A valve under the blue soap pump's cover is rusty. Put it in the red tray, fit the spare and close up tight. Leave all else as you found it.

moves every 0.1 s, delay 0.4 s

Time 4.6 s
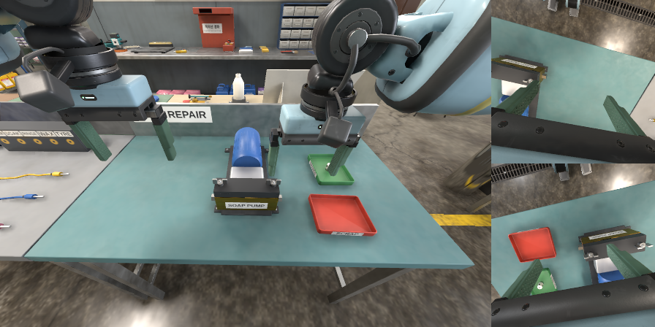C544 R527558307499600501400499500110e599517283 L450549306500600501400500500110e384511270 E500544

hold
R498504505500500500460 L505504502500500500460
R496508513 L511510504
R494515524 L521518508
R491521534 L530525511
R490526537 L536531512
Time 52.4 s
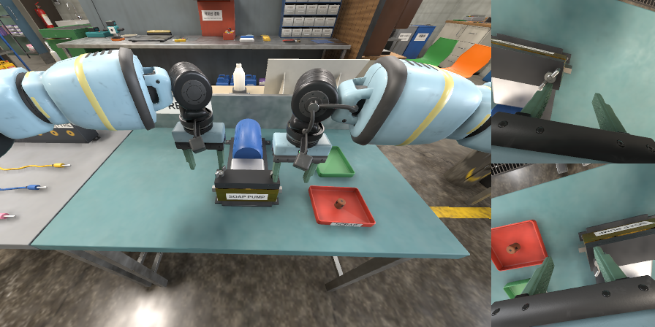C545 R527583318500600500400500502069e598529287 L473584328499600500400499502069e406525290 E500545

R519500509 L480500491
R520500496 L480500504
R517500484 L483500516
R508500477 L492500523
R497500475 L504500525
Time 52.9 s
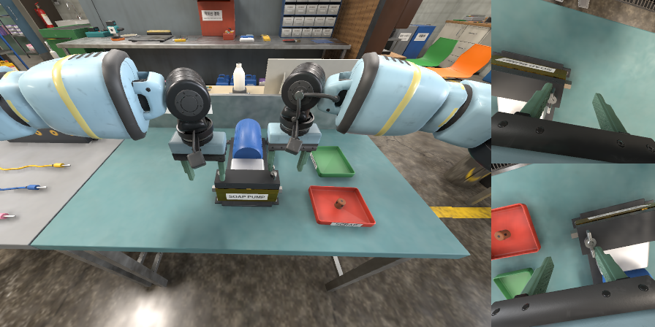C545 R527583328500600500400500502070e593530290 L472584318500600501400500502071e403523288 E500545

R487500481e496495501 L514500519
R480500492 L520500508e519498507
R480500504 L519500495e514494504
R483500515 L516500483
R493500524 L507500476
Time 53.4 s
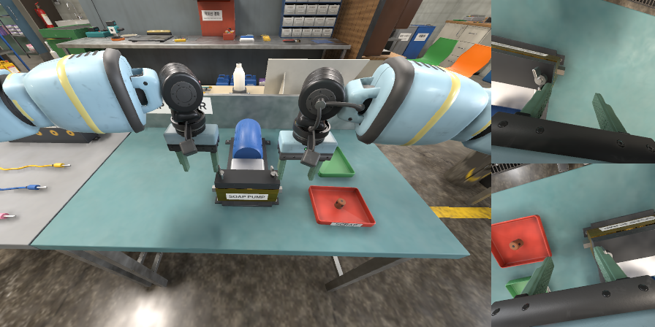C545 R531583318500600500400500502069e601530286 L469584327499600500400499502069e402525288 E500545

R504500526 L496500474
R513500520 L486500481
R519500508 L480500492
R520500495 L480500505
R517500484 L484500517
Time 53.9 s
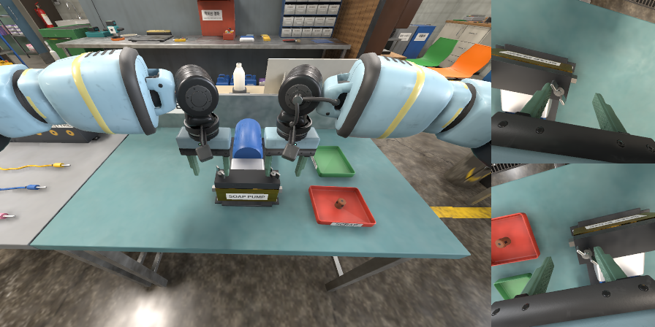C545 R524583324500600499400500502069e593529289 L475584321499600501400499502070e407523290 E500545

R508500477 L493500524
R496500475 L504500525e515500507
R486500481 L514500518e519499508
R480499492 L521500506e519497507
R480500505 L520500494
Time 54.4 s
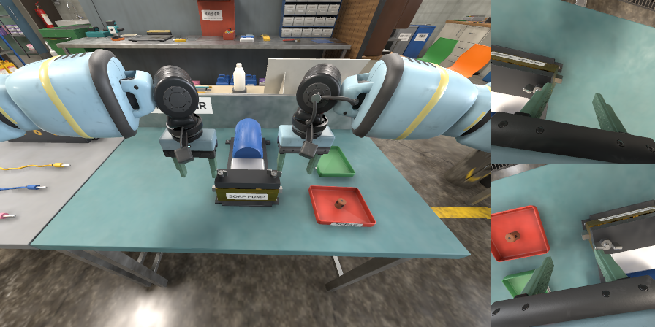C545 R533583323500600500400500502070e599530287 L467584322500600500400500502070e400524287 E500545

R483500516 L515500483
R493500524 L506500476
R504500526 L496500474
R514500519 L486500481
R520500507 L480500493
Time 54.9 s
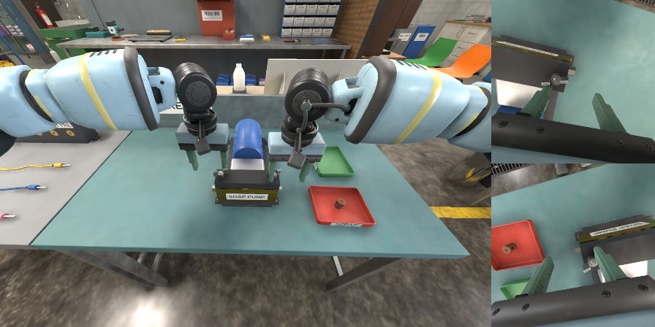C545 R525583319500600500400500502069e596529288 L475584326499600500400499502069e408524290 E500545

R520500495 L480500506
R516500483e519496490 L484500518
R507500477 L494500524e505499502
R496500475 L505500525
R486499481 L515499518
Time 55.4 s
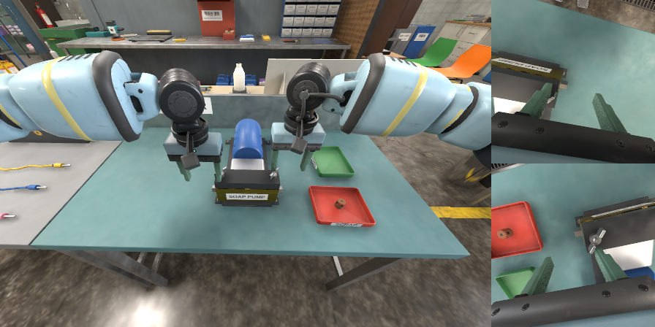C545 R530583327499600500400499502070e595531289 L470584318500600501400500502070e401524287 E500545

R480500493 L520501505
R479500506 L519500493
R483500517 L515500482
R494500523 L506500476
R505500525 L495500475
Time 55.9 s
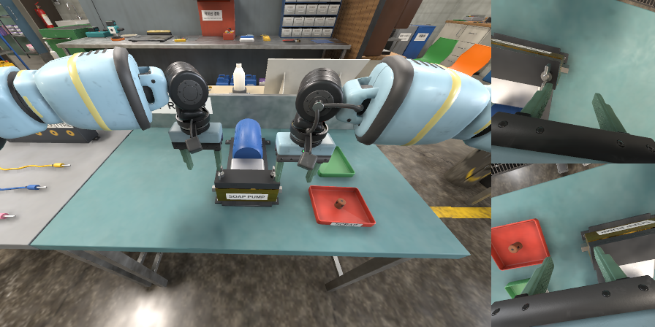C545 R529583317500600500400500503068e600529286 L471584328499600500400499502069e405524289 E500545

R507500518 L492500482
R500500506 L499501494
R495500499 L509503504
L516504511e519499507
R499500500 L517504512
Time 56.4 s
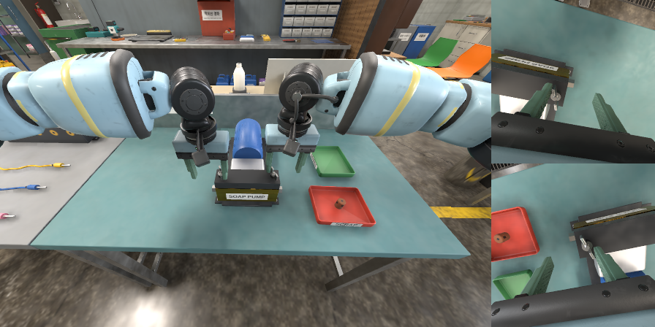C545 R525583327500600500400500502070e592530290 L474584319500600501400500502070e405524289 E500545

R500500500 L514502508
L508501504
hold
L500500501
hold
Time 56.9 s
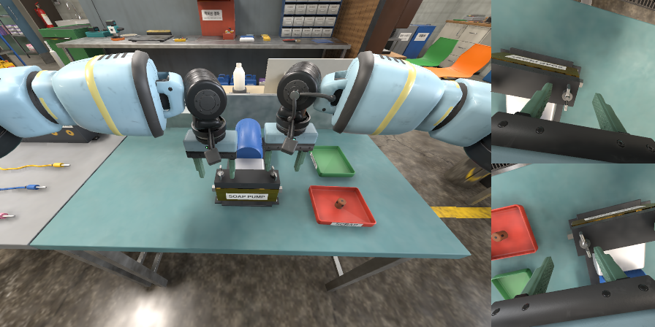C545 R524582327500600500400500502069e591530290 L480585322499600500400499502070e410524291 E500545

L500500500
L500500500500500500460
L500500500500500500460
L500500500500500500460
L500500500500500500460
L500500500500500500466
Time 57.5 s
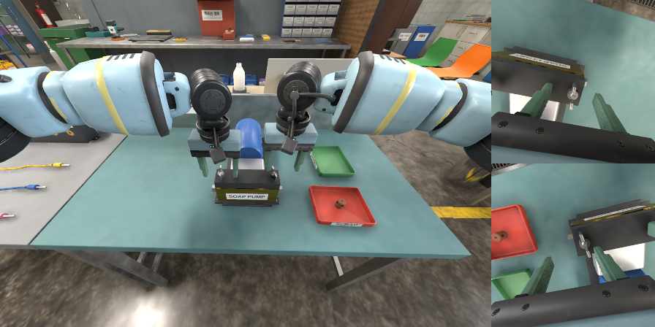C545 R524582327500600500400500502069e591530290 L481585323499600500400499502069e412524291 E500545

hold
hold
hold
L500500500500508500500
L500500500500523500500
